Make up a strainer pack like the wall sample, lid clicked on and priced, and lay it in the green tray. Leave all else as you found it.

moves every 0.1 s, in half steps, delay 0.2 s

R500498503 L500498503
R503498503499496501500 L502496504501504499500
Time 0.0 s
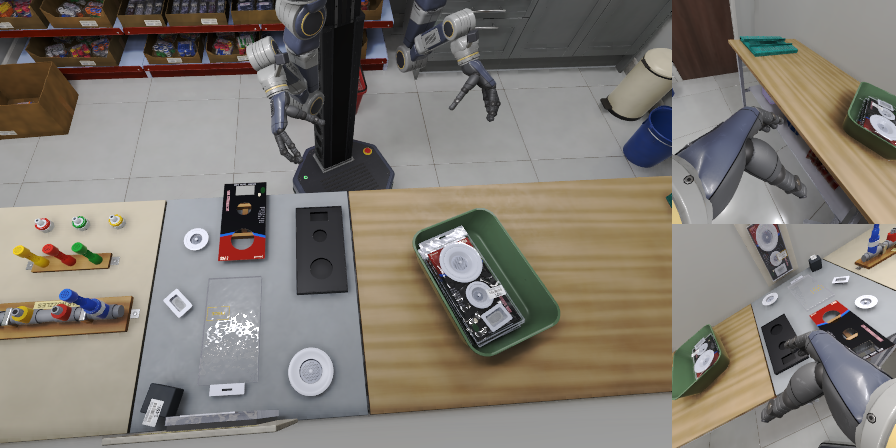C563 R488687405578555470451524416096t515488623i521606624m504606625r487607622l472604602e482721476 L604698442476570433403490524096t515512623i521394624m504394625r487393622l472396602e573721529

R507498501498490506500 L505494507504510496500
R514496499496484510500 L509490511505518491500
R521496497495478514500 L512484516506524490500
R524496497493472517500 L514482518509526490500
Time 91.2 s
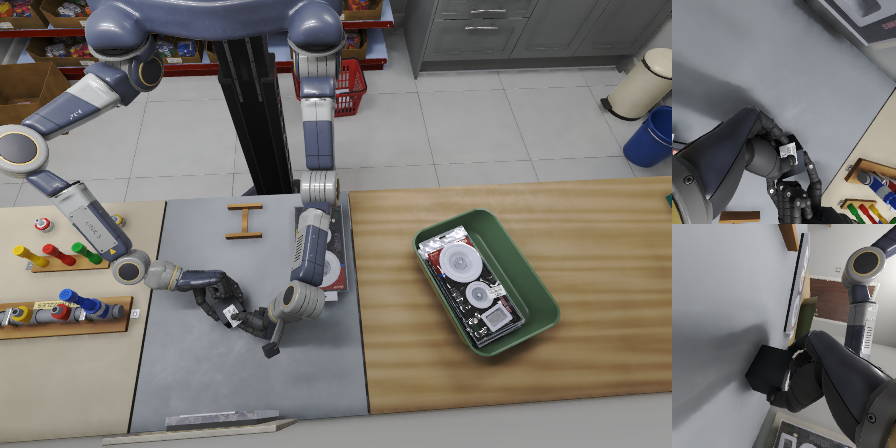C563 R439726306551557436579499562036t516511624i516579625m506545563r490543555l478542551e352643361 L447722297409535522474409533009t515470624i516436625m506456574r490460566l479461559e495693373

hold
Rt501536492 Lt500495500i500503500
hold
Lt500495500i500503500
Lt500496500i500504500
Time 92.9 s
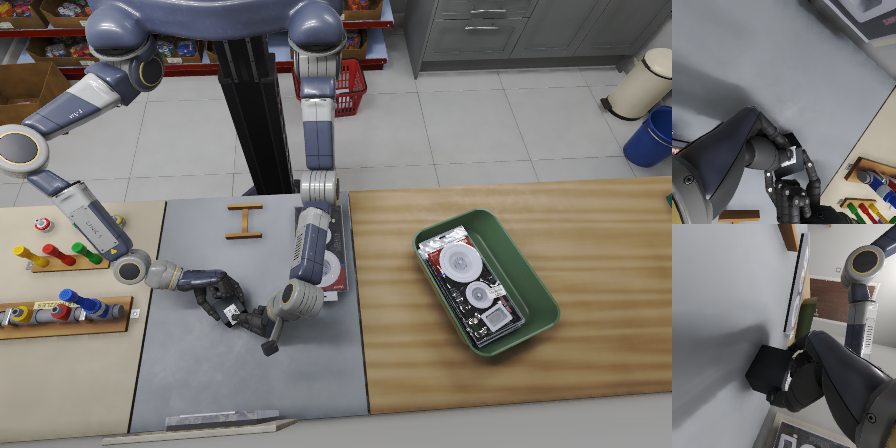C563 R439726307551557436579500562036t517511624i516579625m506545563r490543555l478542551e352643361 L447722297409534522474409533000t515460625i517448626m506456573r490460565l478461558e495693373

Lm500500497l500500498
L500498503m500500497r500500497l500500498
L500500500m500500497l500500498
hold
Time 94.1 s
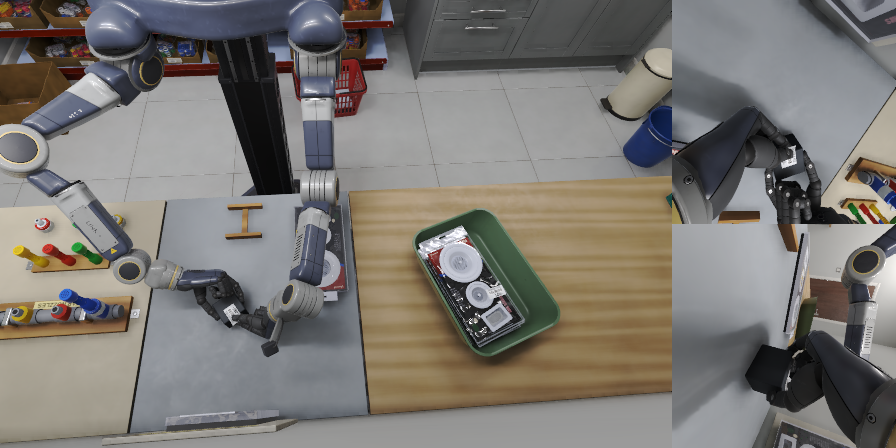C563 R439726307551557435579500562036t517511624i516579625m506545563r490543555l478542551e352643361 L447723297409535522474410533000t514459625i517449625m506456564r490459557l478459552e495693373

L500492506493500493500
L499490504493500493500
L499490504491500495500
L499492504491500495500
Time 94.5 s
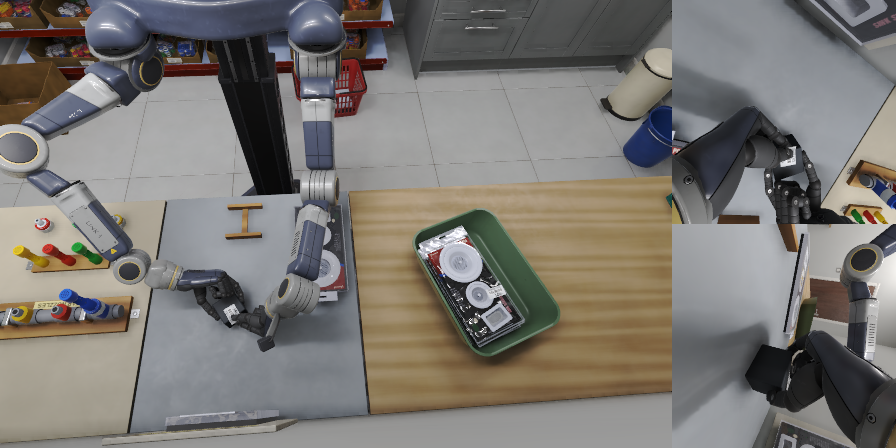C563 R439726307551557436579500562036t517511624i517579625m506545563r490543555l478542551e352643361 L447721297410540520470413538000t514459625i517449625m506456564r490458557l478459552e495695374

L500492506494500495500
L499492504494500495500t503489496r500499500
L499492504493500493500
L498492506493500493500
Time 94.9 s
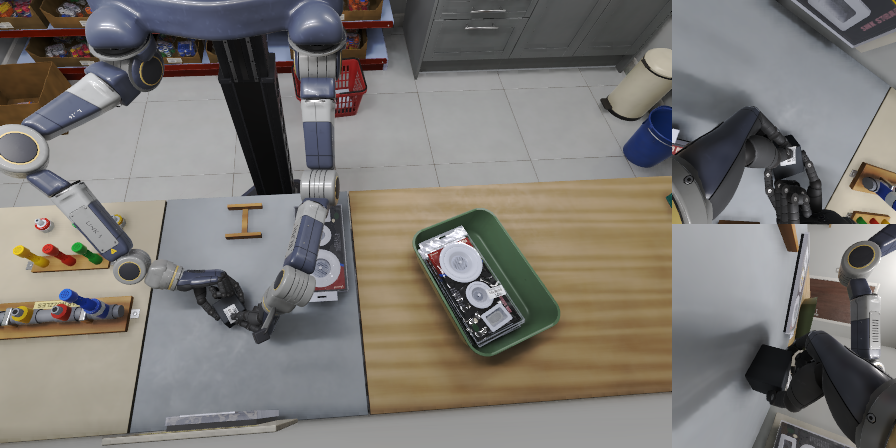C563 R439726307551557436579500562036t517511624i517580625m506545563r490543555l478542551e352643361 L447720297412544518466416543000t514459625i517449625m506456564r490458557l478459552e495696376

L498492506493500496500
L498492506493500496500
L499492504493500493500
L499492504493500493500
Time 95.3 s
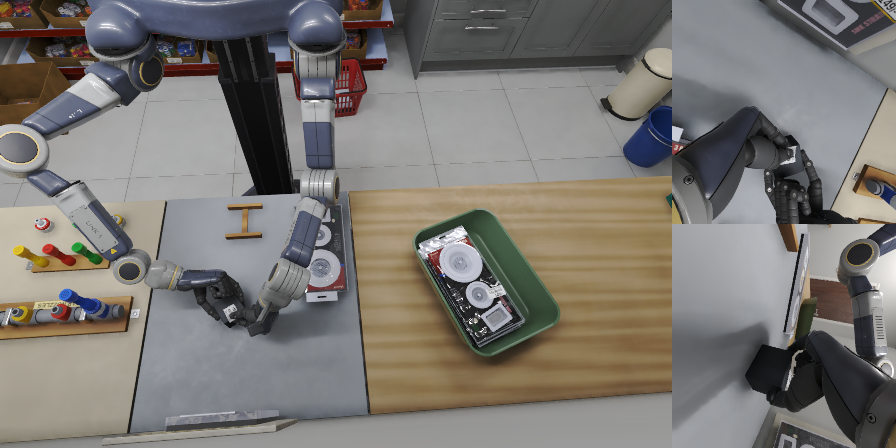C563 R439726307551557436579500562036t517511624i517580625m506545563r490543555l478542551e352643361 L446719298414549515463420547000t515459625i517449625m506456564r490458557l478459552e495697377

L498492506494500495500
L498490506493500496500
L498490506491500495500
L499490507493500493500
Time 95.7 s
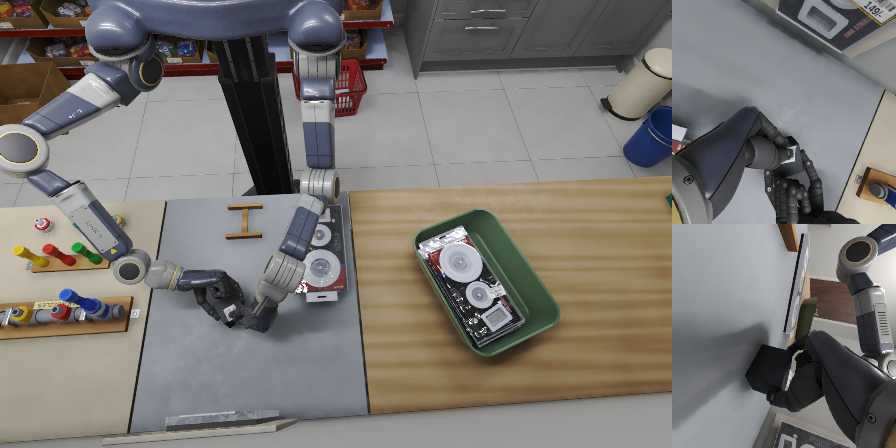C563 R439726307551557436579500562036t517511624i517580625m506545563r490543555l478542551e352643361 L446717298416554512459424551000t515459625i517449625m506456564r490458557l478459552e495698378

L498490509493500493500
L496490507494500495500
L498488506494500495500
L498484506493500493500
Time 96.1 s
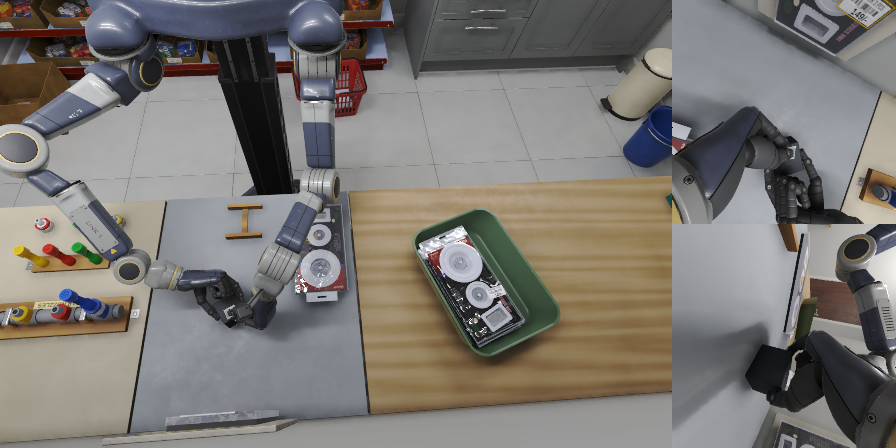C563 R439726307551557436579500562036t517511624i516580625m506545563r490543555l478542551e352643361 L446716299419558509456429556000t515459625i517449625m506456564r490458557l478459552e495700379

L498480506493500496500
L498476506494500498500
L498480506497500497500
L499490504
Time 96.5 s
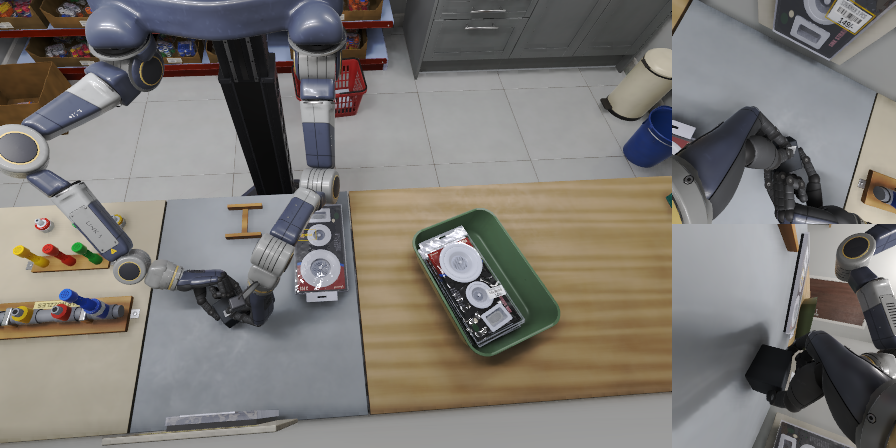C563 R439726307551557436579500562036t517511624i516580625m506545563r490543555l478542551e352643361 L445713299421561506453434559000t515459625i517449625m506456564r490458557l478459552e495700380

hold
hold
hold
hold
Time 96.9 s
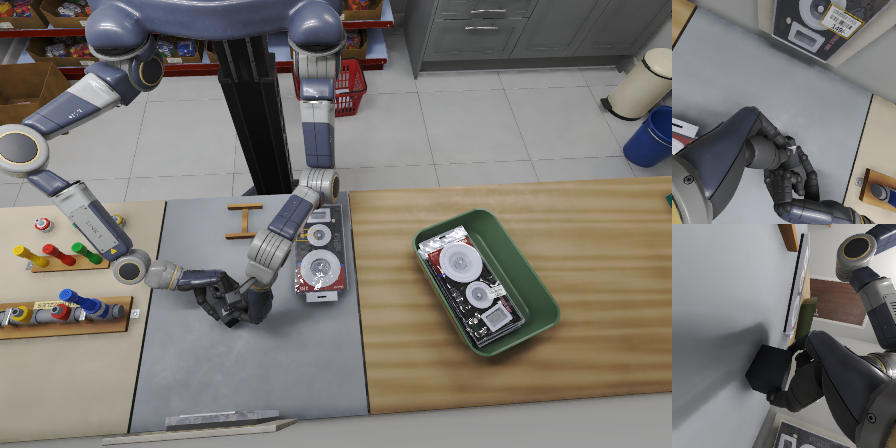C563 R439726307551557436579500562036t517511624i516580625m506545563r490543555l478542551e352643361 L445711300422562505452435560000t515459625i517449625m506456564r490458557l478459552e495700379

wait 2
L516488503
L533480505
L542480516500494500500
R500494503 L543486530500488500500e522516517
R499484501 L538496542500482500500
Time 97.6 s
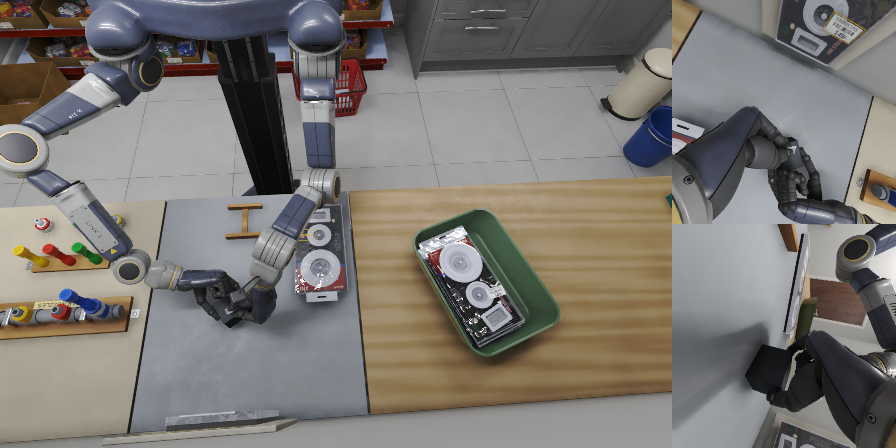C563 R439726307551557436579500562036t517511624i517580625m506545563r490543555l478542551e352643361 L448709300422562505452435560000t515459625i517449625m506456564r490458557l478459552e496699379

R496476499499502501500 L533502550501478499500
R495474493500506500500 L534504565503474500500
R494482489500510500500 L537506576501470501500
R491488484499514499500 L542508580501466501500
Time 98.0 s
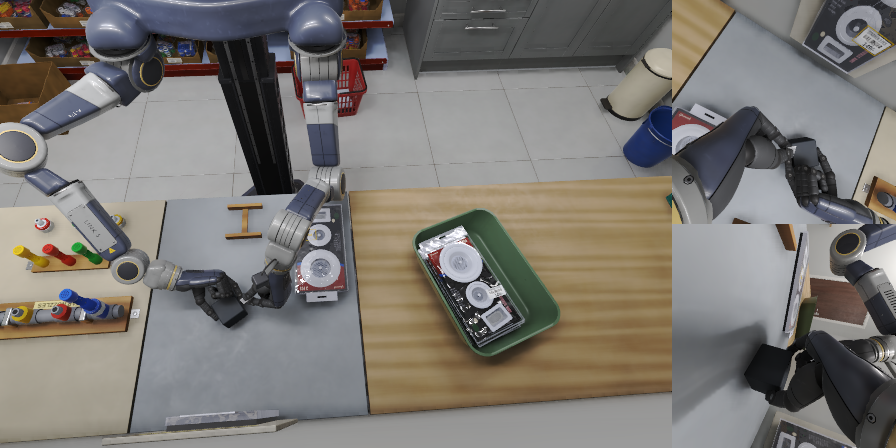C563 R439725306551557435579500562036t518511624i517579625m506545563r490543555l478542551e352642361 L456708306422562497446436554000t515459625i517449625m506456564r490458557l478459552e500705385

R489492477499518499500 L542508580503464500500
R484494470500524500500 L542508580503464500500
R481494461500526500500 L542510580503466500500
R479494457500528500500 L540510581503466500500
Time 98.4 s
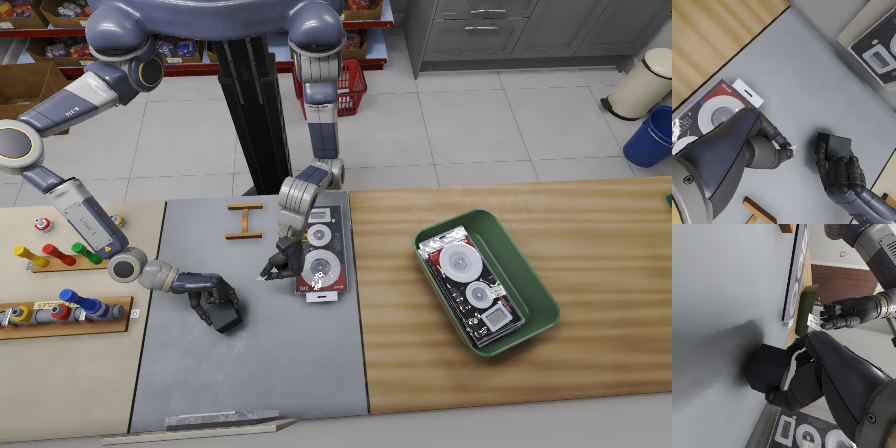C563 R437723302545557431584500554036t519511624i517579625m506545563r490543555l478542551e350642362 L464709321425562479435435539000t515459625i517449625m506456564r490458557l478459552e499714400

R478494456499530501500 L540508581503464500500
R479492457497530500500 L540508581504464501500
R479492460499528499500 L540510578503466500500
R481492461500526500500 L535510572503470500500
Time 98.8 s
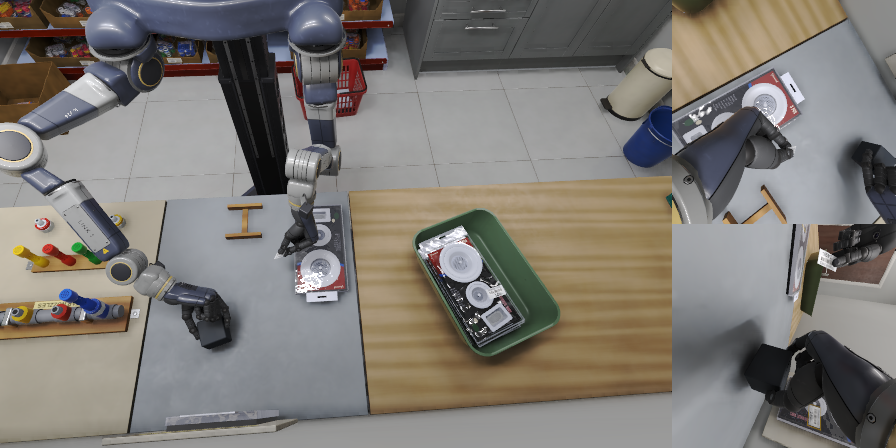C563 R431723291528557423594500534036t519511624i517579625m506545563r490543555l478542551e349645363 L475711339434563458427434516000t515459625i517449625m506456564r490458557l478459552e498719417

R479492460500526500500t497536491 L531508562501474501500
R479494457499524501500 L526516549501478501500
R473494455499524501500 L519524539501482499500
R469492451499524499500 L513526525501490499500
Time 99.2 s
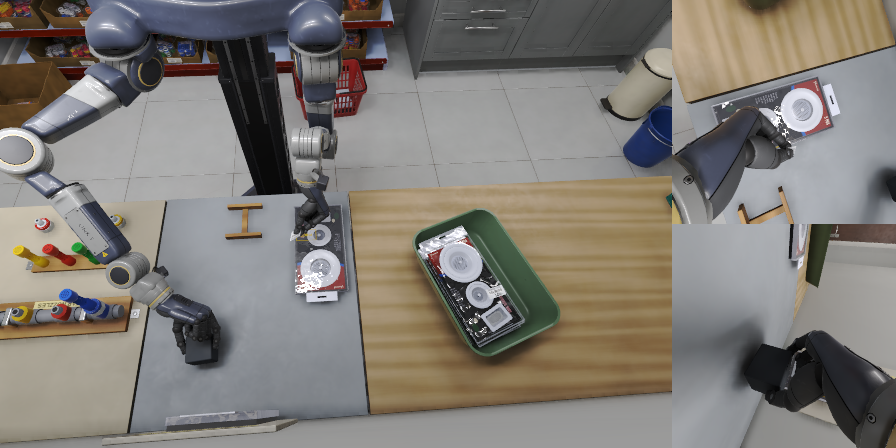C563 R426723281511557419599499513036t519511624i517579625m506545563r490543555l478542551e348650363 L483713354445563445426433498000t515459625i517449625m506456564r490458557l478459552e495721433

R464492447499524499500 L505524512500496500500
R461492444500522500500 L502516507
R463492446499518501500
R466492454499514501500
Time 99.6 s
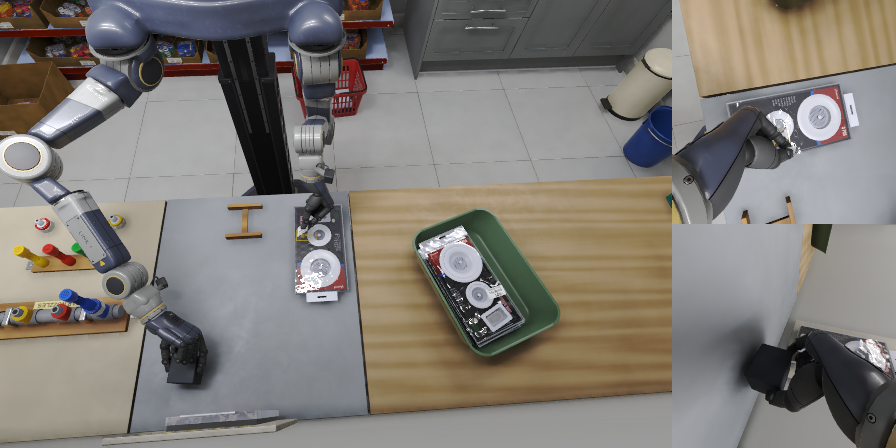C563 R418723269496557418600499495036t518511624i517579625m506545563r490543555l478542551e350653362 L486719359450563441426433491000t515459625i517449625m506456564r490458557l478459552e493720445

R472494465500512500500
R480498477499510501500 L500498503
R488504487497506500500
R496508496
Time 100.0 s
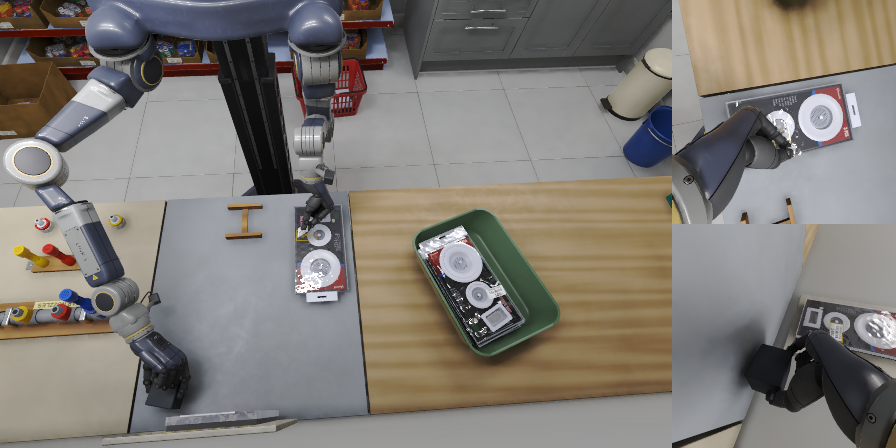C563 R410724258487558419599500484036t518511624i517579625m506545563r490543555l478542551e356652359 L486719359451564441426433491000t515459625i517449625m506456564r490458557l478459552e493719447

R499506501
hold
R500500506t498527495i501473494
R499500504t500509499i500491499
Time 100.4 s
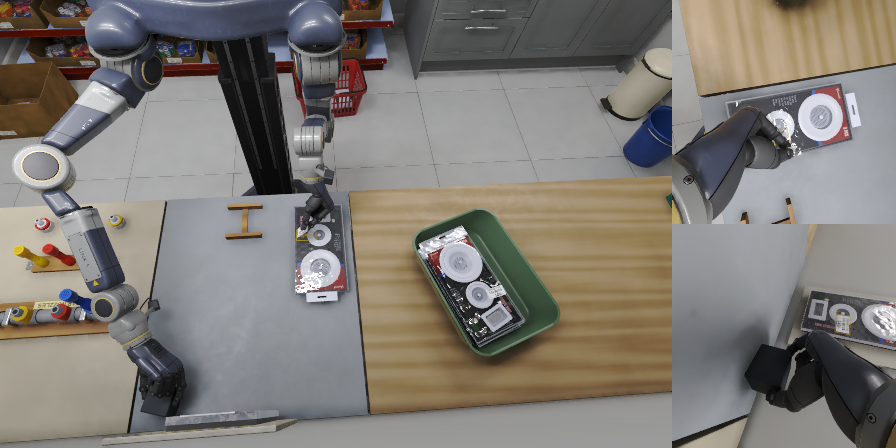C563 R408726255485557419598499481036t517511624i517580625m506545563r490543555l478542551e358655358 L486719359450564441426434491000t515459625i517449625m506456564r490458557l478459552e493720446

Rt501499500i500501500
Rt502498500i501502500
Rt501497500i501502500
Rt500496500i500503500
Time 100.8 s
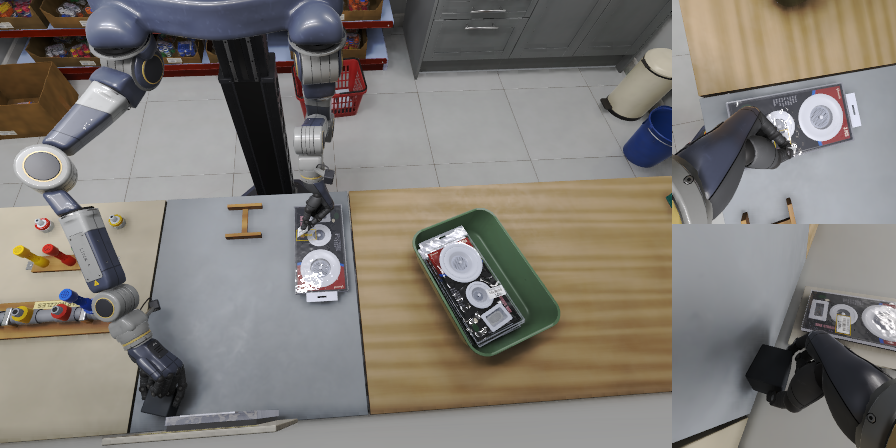C563 R408726255485557419598499481037t516511624i516581625m506545563r490543555l478542551e358656358 L486719359450563441426433491000t515459625i517449625m506456564r490458557l478459552e493719446

Rt499490500i499512500m500499505r500498504l500498504
Rt498492500m500499506l500499503
Rt498495500i499505500m500500506r500498507l501498506
Rt499500500i499499500m500500506r500499504l501500503
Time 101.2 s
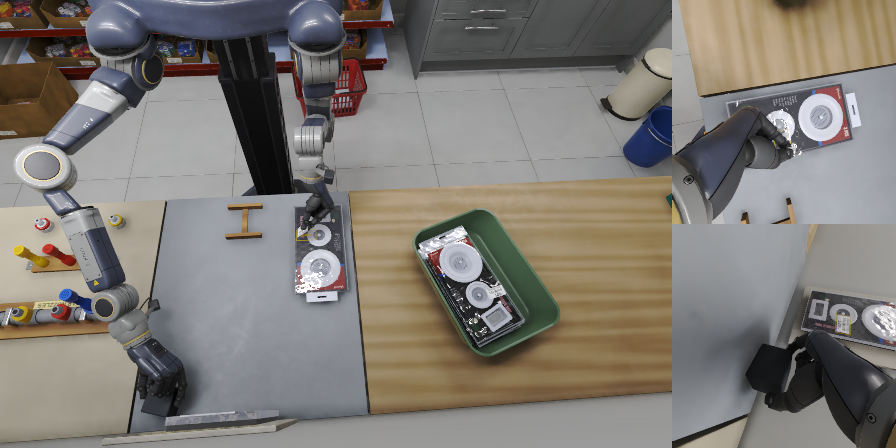C563 R408726255485557419598499481046t517505624i517587626m506545564r490543556l478541551e358655358 L486719359450563441426433491000t515459625i517449626m506456564r490458557l478459552e493720446

Rt499501500m500500505l500500503
Rm500499504r500500502l500500502
Rr500500502
Rm500500501r500500502
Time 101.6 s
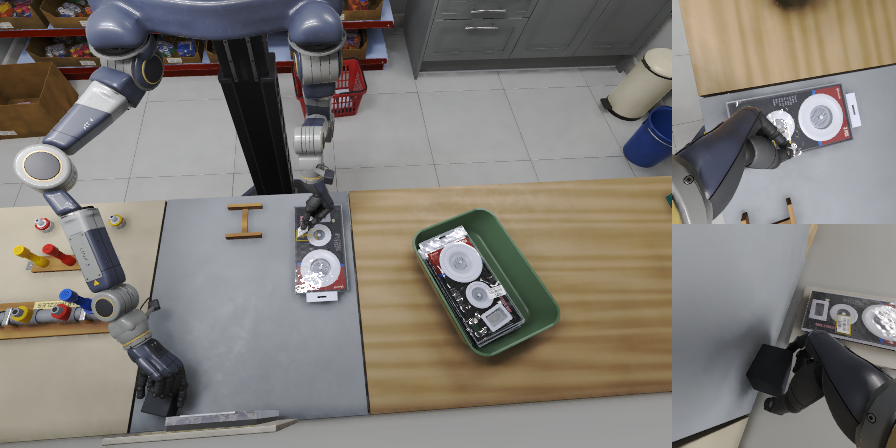C563 R408727255485557419598499481052t515501624i515592626m506544572r490541563l478540557e358655358 L486719359450563441426433491000t515459625i517449626m506456564r490458557l478459552e493720446

Rr500500502l501500501
hold
hold
R501498501l500499501 L500500500
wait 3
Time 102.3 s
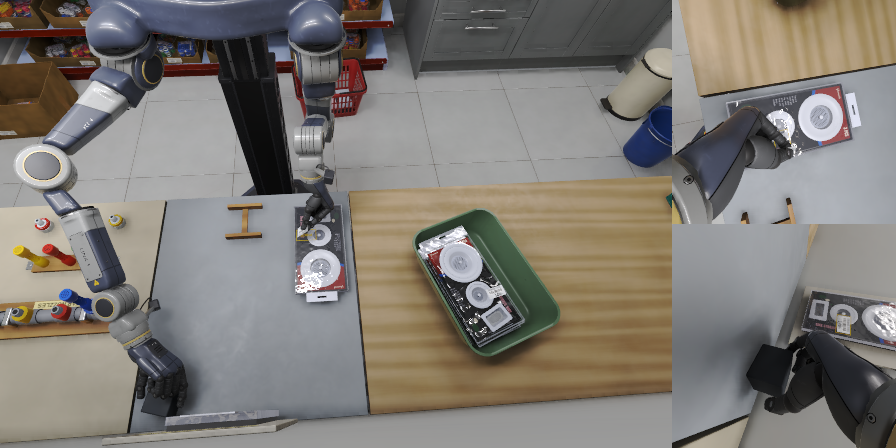C563 R408727255485557419598499481052t515501624i515592626m506544574r490541566l479540559e358656358 L486719359450563441426433491000t515459625i517449626m506456564r490458557l478459552e493720446

R502492518
R506484538
R510476552
R512474559501502499500t500504500i500497500
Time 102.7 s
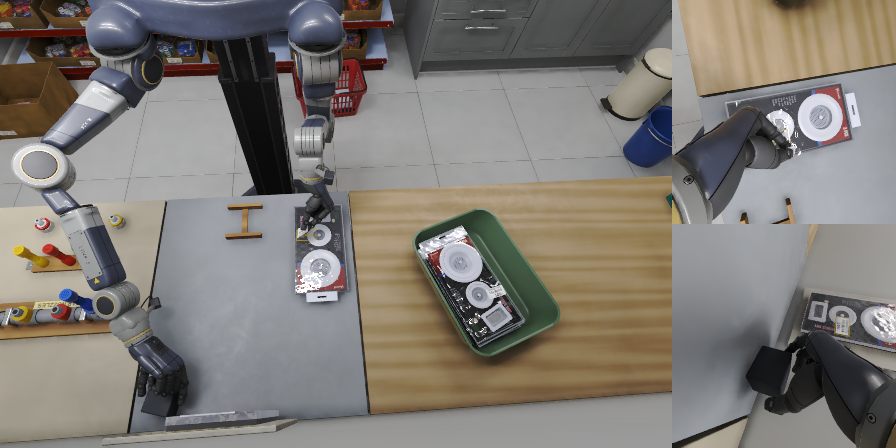C563 R409726258485557419598499481052t515501624i515592626m506544574r490541566l478539560e357656359 L486720359450563441426433491000t515459625i517448626m506456564r490458557l478459552e493720446

R516476557505504494500t500512500i500489500
R520482553508506491500t500512500i500489500
R521488546511508488500t500511500i500489500
R521492540512510484500t500510500i500489500
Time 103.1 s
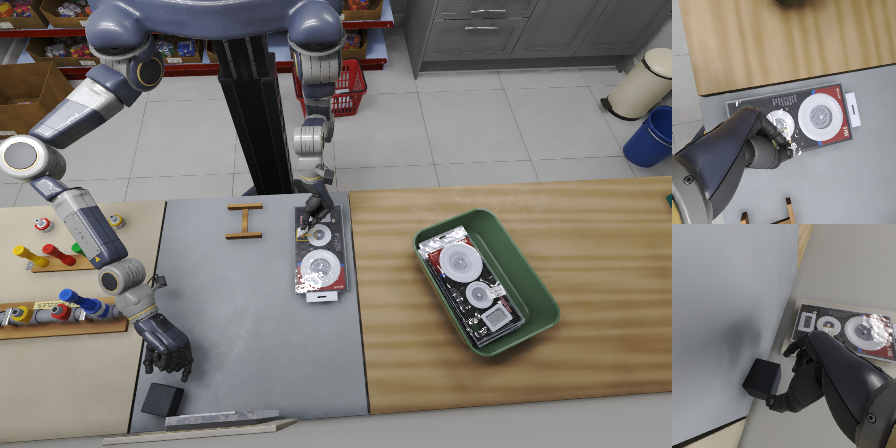C563 R412721269485559421598497479041t515508624i515585626m506544574r490541566l478539560e346658366 L486719359450563441426433491000t515459625i517448626m506456564r490458557l478459552e493720446

R527494542516512479500t500509500i500488500
R531496549520514475500t500509500i500487500e493544520
R533494553521516473500t500509500i500487500e494554524
R535496557520518472500t500510500i500488500e496552526
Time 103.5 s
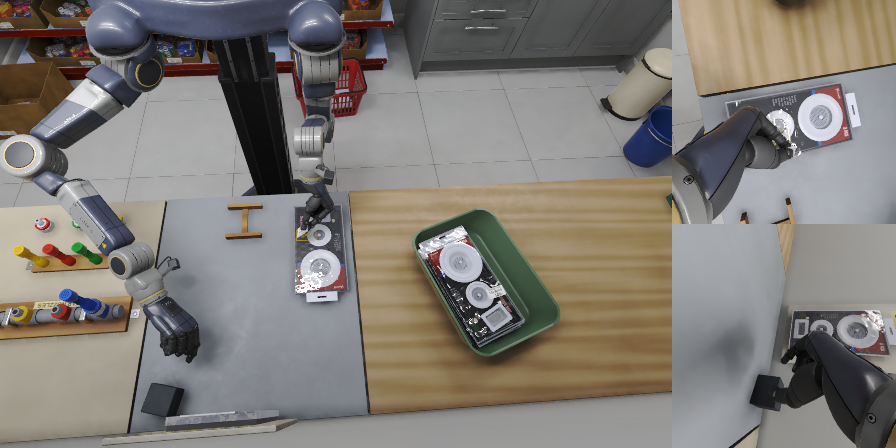C563 R417720279487569429594487470022t515520624i515571626m506544574r490541566l478539560e342663370 L486719359450563441426433491000t515459625i517448626m506456564r490458557l478459552e493720446

R535494557521518470500t500511500i500493500e500552527
R535494557522518472500t500504500i500496499e506554527
R535496557522518472500t500504499i501493498m500500499r500500499l501500499e509554526
R535498557521518470500t500503500i500499500m500500501r500499500l501500500e512554529
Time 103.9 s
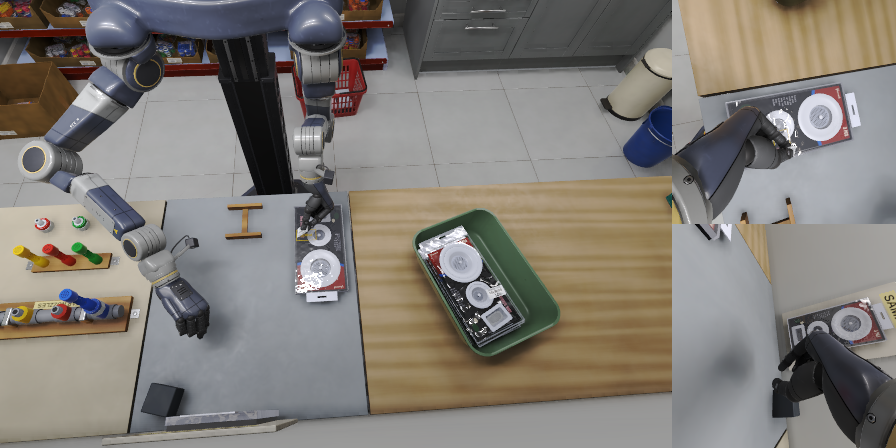C563 R425719291495582442585473455004t515532625i516558626m506544574r490541566l478539560e341675376 L486719359450563441426433491000t515459625i517448626m506456564r490458557l478459552e493719446

R535496557521518470500t500503499i500498499m499500500
R535496557522518472500t501506498i501495498m500500498r500500498l500501498
R535496557522518472500t500501500i500501500m501500500r500501500l500501500
R535498557522518472500t500503500i500498500m500500499r500500499l500500499
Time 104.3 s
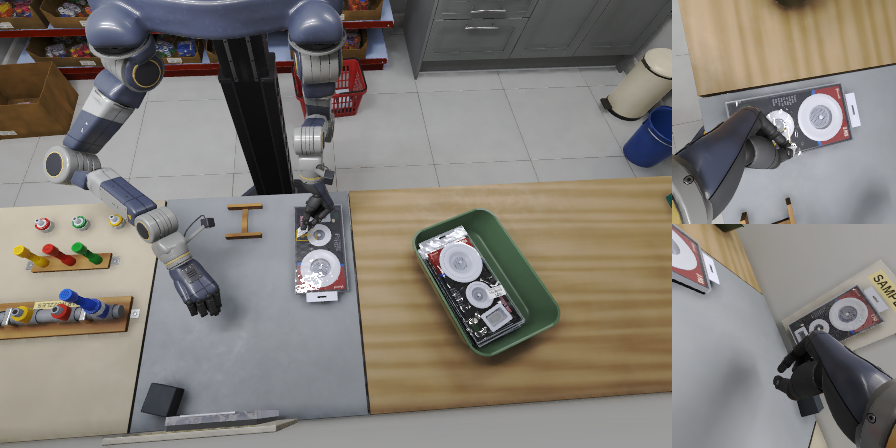C563 R433719304508590456570464438000t515535624i516554625m506544574r490540566l479539560e343687383 L486719359450563441426433491000t515459625i517448626m506456564r490458557l478459552e493719446

R535498557521518470500t500504499i500497499m500500497r500500497l500500498
R533498559521518470500r500500497
R532498558522518472500t499498501i499505501m500500502r500500502l500500502e532546542
R532498558522518472500r500500502l500499502e534544543
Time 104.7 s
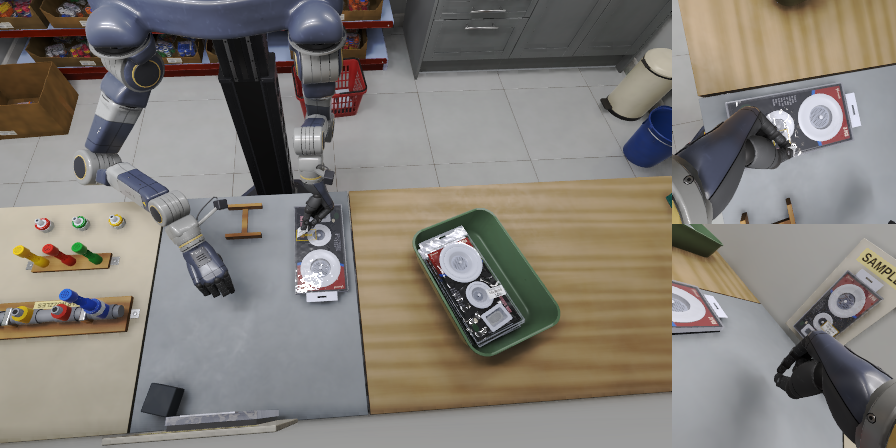C563 R441719317523592469552462424000t516539623i517552624m506544571r490540563l479540557e349699391 L486719359450563441426433491000t515459625i517448626m506456564r490458557l478459552e493719446

R535498557522518472500m500500502r500500502l500500502e538544550
R533500559522518472500m500500501r500500501e545544558
R533500559522518472500e548542567
R533500559521516470500e550536571
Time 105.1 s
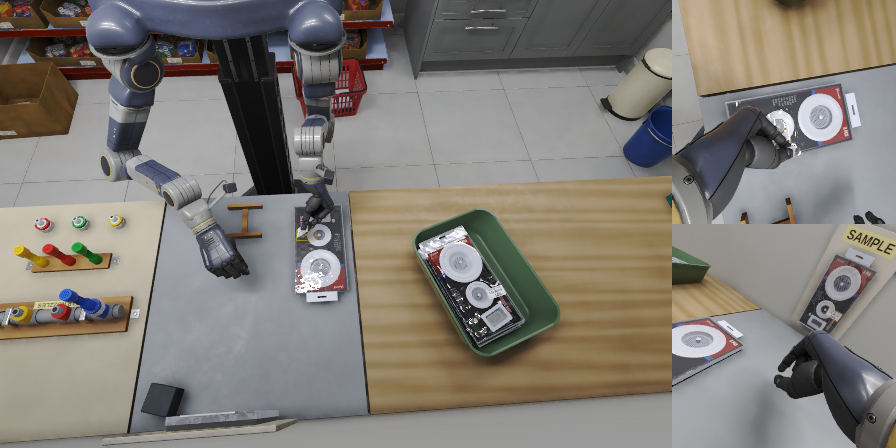C563 R449718330540590480532466412000t515537624i516557625m506544574r490540565l478539559e357710402 L486719359450563441426433491000t515459625i517448626m506456564r490458557l478459552e493720446

R533502556518516473500e548528569
R534502552517514478500e543520560
R543506551517512481500e532512542
R553508552513510482500e521506524
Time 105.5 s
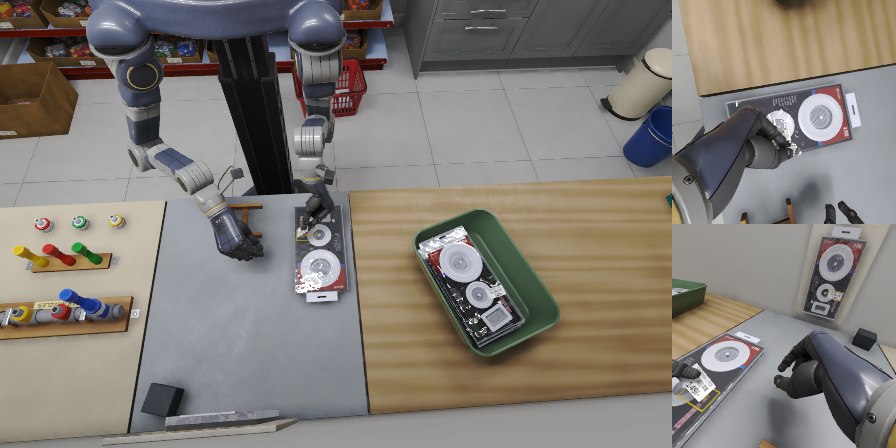C563 R457718342556582487514475404000t515536624i516557625m506544574r490540566l478539559e368718417 L486719359450563441426433491000t515459625i517448626m506456564r490458557l478459552e493720446

R557512548508506488500
R555512541505502494500
R543510530
R527508518500500500500
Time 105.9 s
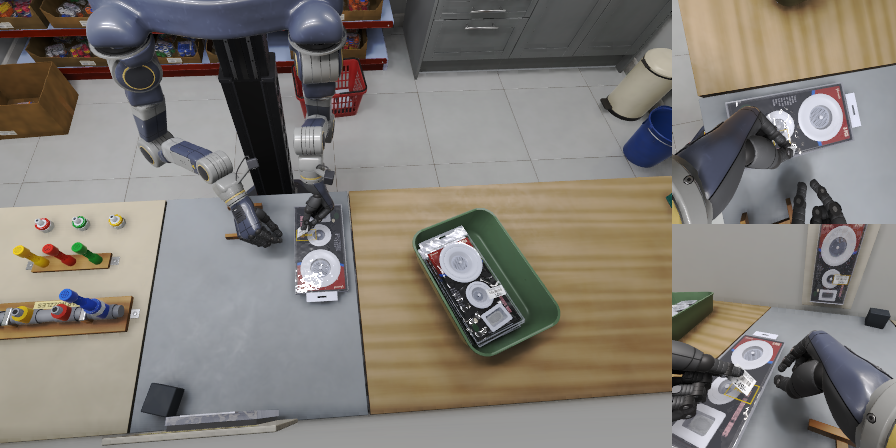C563 R467720351564576490506482402000t515537624i516557625m506544574r490540566l478539559e374720424 L486719359450563441426433491000t515459625i517448626m506456564r490458557l478459552e493720446

R513502509
R503500503
hold
hold
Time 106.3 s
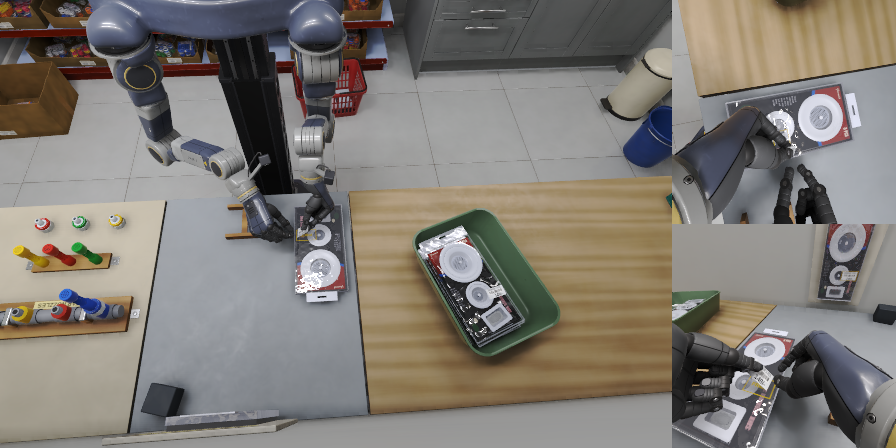C563 R474721355565575490505483402000t515536624i516557625m506544574r490540566l478539559e379720426 L486719359450563441426433491000t515459625i517448626m506456564r490458557l478459552e493720446

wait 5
R499500501
hold
R499500501
hold
hold
L497506503503496500500
L495514503504490501500
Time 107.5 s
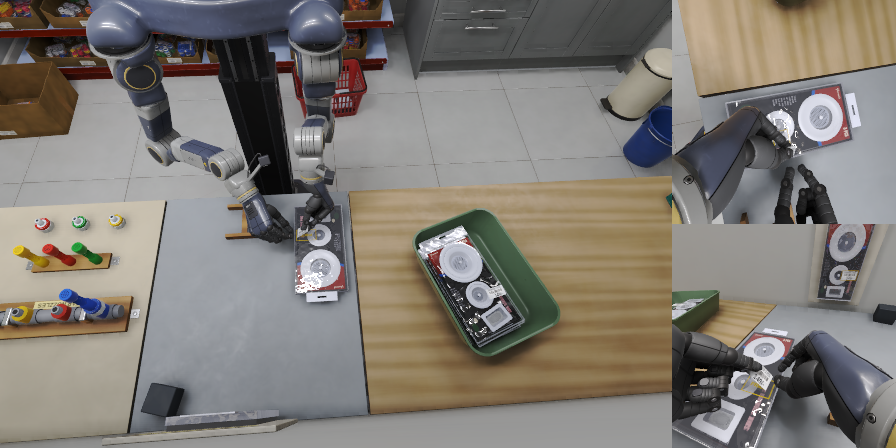C563 R474722355565575490505483402000t515536624i516557625m506544574r490540566l478539559e379720426 L486719359450563441426433491000t515459625i517448626m506456564r490458557l478459552e493720446

L495516503503490500500
L495516503503494500500
L497514503503496500500
L501512501500498500500
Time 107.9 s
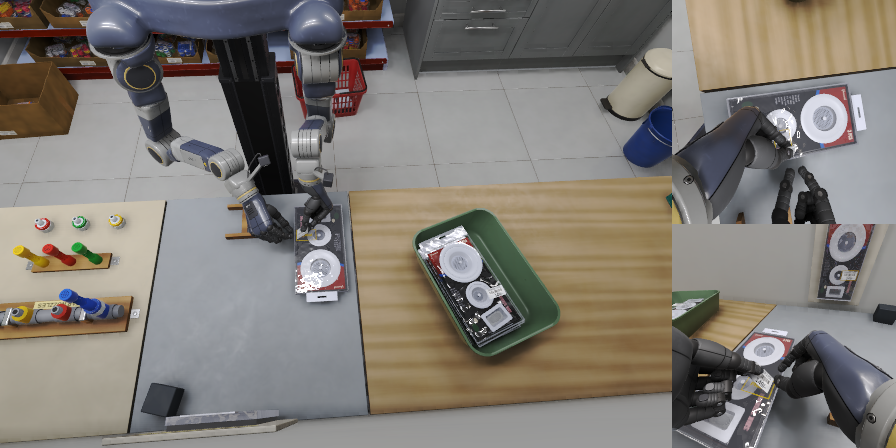C563 R474722355565576490505483402000t515536624i516557625m506544574r490540566l478539559e379720426 L486722359453565440427434485000t515459625i517448626m506456564r490458557l478459552e493720446

L504510501
L506508502
L506506502
L506508502
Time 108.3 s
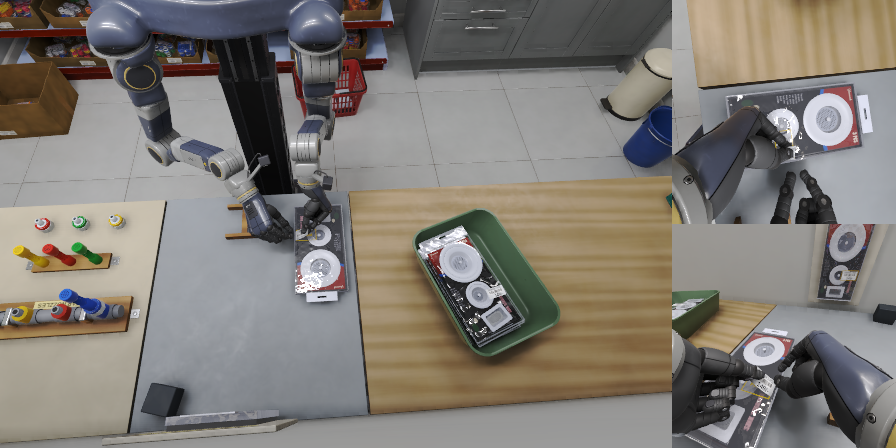C563 R474722355565575490505483402000t515536624i516557625m506544574r490540566l478539559e379720426 L486725359454565439427434484000t515459625i517448626m506456564r490458557l478459552e493719449

L504508504
L504506504
L506506502
L504504501
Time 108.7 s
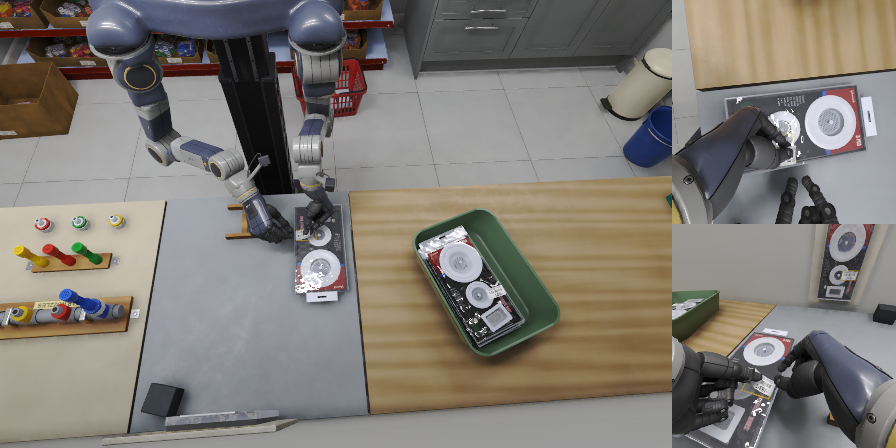C563 R474722355565575490505483402000t515536624i516557625m506544574r490540566l478539559e379720426 L487727359454565439427434484000t515459625i517448626m506456564r490458557l478459552e492719451

L501502501
hold
hold
hold
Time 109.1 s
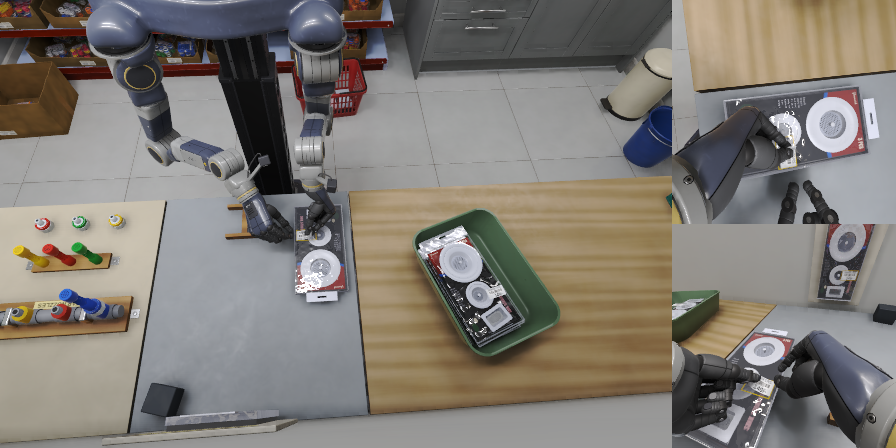C563 R474722355565575490505483402000t515536624i516557625m506544574r490540566l478539559e379720426 L488728359454565439427434484000t515459625i517448626m506456564r490458557l478459552e492718452

hold
hold
hold
R510510504
R519522506
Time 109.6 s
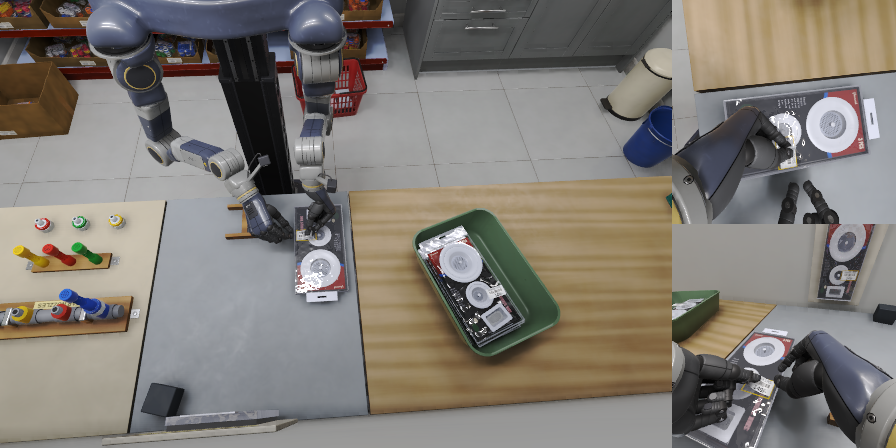C563 R474722355565575490505483402000t515536624i516557625m506544574r490540566l478539559e379720426 L488728359454565439427434484000t515459625i517448626m506456564r490458557l478459552e492718452

R522524506
R517522505
R510518504
R506514502
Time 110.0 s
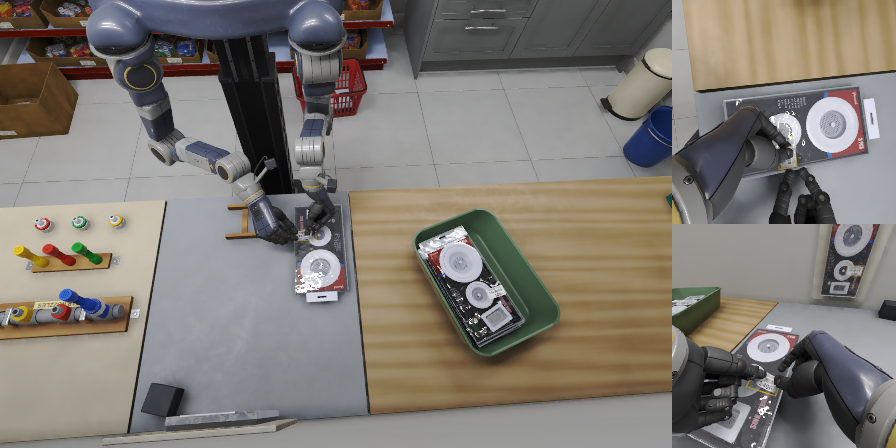C563 R478726356565575490505483402000t515537624i516557625m506544574r490540566l478539559e380721426 L488728359454565439427434484000t515459625i517448626m506456564r490458557l478459552e492718452

R501510501
R501508501
R501508501
R501510501
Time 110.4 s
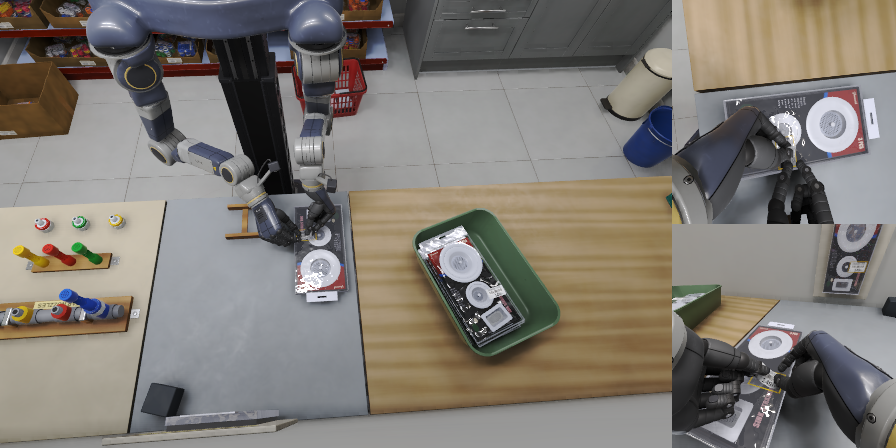C563 R479728356565575490505483402000t516538624i516557625m506544574r490540566l478539559e380721426 L488728359454565439427434484000t515459625i517448626m506456564r490458557l478459552e492718452

hold
Rt497496501
Rt496495501
hold
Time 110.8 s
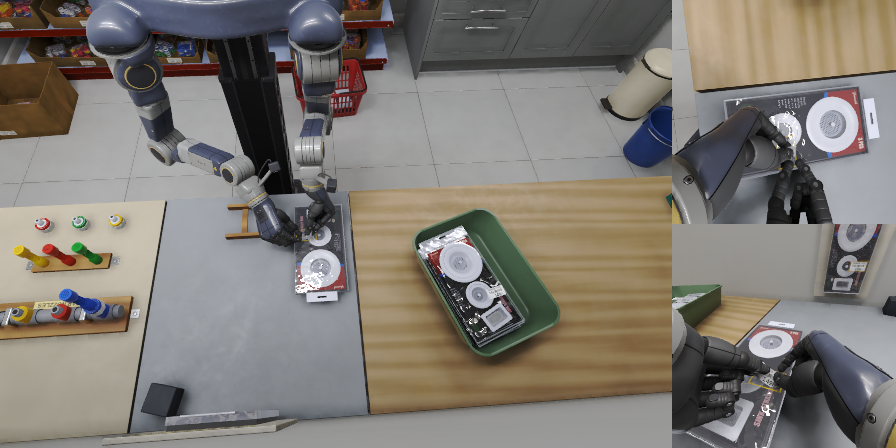C563 R479729356565575490505483402000t518540624i516557625m506544574r490540566l478539559e380721426 L488728359454565439427434484000t515459625i517448626m506456564r490458557l478459552e492718452

Rt495494501 Lt501491498i500504499
L499498501t500497500i500501500
Rt494493502 L499496501t500501500i500499500
L500494503t500503499i500499500
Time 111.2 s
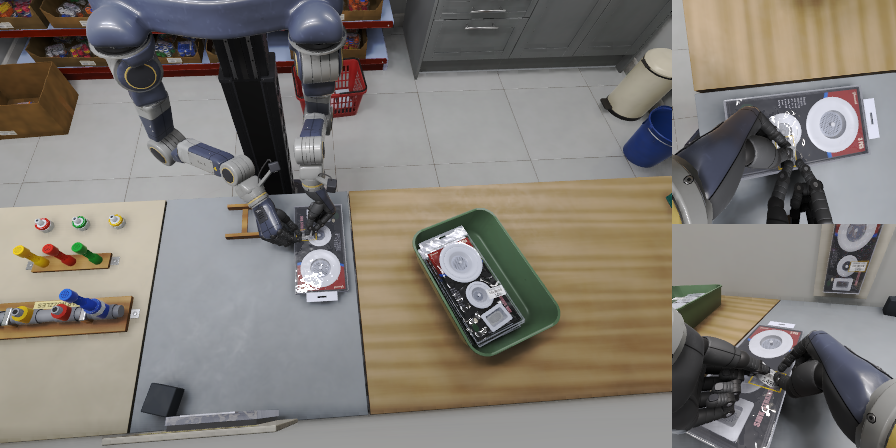C563 R479729356565575490505483402000t517539623i516557625m506544574r490540566l478539559e380721426 L488728359454565439427434484000t515458625i516447626m506456564r490458557l478459552e492718452

Rt493493502 L503494503t501504499i500497500
Rt493492501 L507496501t500504500i499494501
Rt492492501 L511496502t500507500i498488500m500501504r500502503l500501502
Rt492491501 L519496503t500505500i499487499m500501507r500502504l501503503
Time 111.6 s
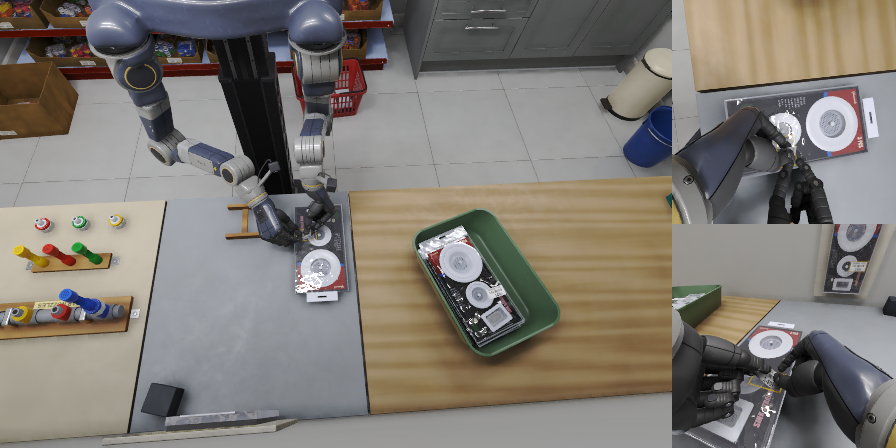C563 R479729356566575490505483402000t517539624i516557625m506544574r490540566l478539559e380721426 L488727359454565440427434484000t515462625i517448626m506456564r490458557l478459552e492718451

L526496504i499490497m500502505r500503504l501502504
Rt490493501 L531494504t500500499i499492498m500501504r500500505l501502503
L530494502i499496499m500500502l500500502
Rt490493501 L527490503i500499500m500500502r500499503l500500502
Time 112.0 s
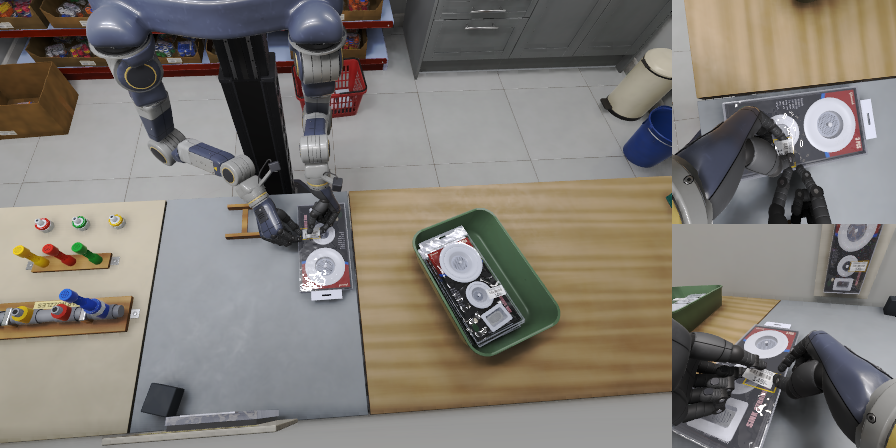C563 R480729356566575490505483402000t517537624i516557625m506544574r490540566l478539559e380721426 L492727360454565439427434484006t515467625i515435624m506457570r490461562l479461556e491718452

L526482501i500502500m500499502r500500502
R496504499t490493501 L527472503i500504501l500500502
R496498499t489493501 L529464504i500505501
R497490500 L524466503i500505501
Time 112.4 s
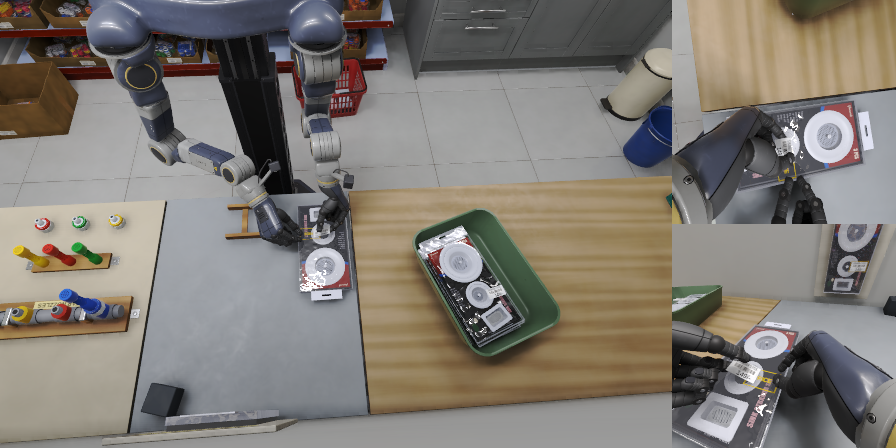C563 R480729356566575490505483402000t517537624i516557625m506544574r490540566l478539559e380721426 L498725360454565439427434484007t515466624i515433624m506457573r490460565l479461558e490719449

R501486501t492496500 L517474502i500505500m500500501
R517488502 L510486501
R531494504t501501500 Li500503500
R523506504t507505499
